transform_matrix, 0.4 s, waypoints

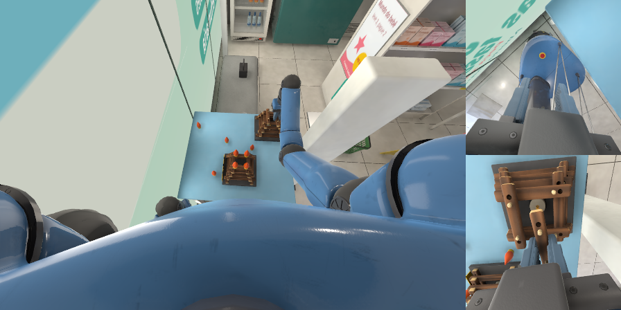R 609 -311 163, 0 0 -100, -7 -100 0, 17. L 172 204 84, 0 0 -100, 50 -86 0, 42. Base. Camera 91 -7 860, 41 -5 -91, -11 -99 0
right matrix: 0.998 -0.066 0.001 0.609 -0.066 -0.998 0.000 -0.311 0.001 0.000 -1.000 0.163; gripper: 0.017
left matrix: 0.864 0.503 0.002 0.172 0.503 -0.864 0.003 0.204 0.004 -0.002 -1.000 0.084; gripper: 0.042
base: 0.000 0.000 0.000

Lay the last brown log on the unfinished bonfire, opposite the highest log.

right matrix: 0.987 -0.162 -0.003 0.642 -0.162 -0.987 0.001 -0.316 -0.003 0.000 -1.000 0.155; gripper: 0.000
left matrix: 0.864 0.503 0.002 0.171 0.503 -0.864 0.003 0.204 0.004 -0.002 -1.000 0.084
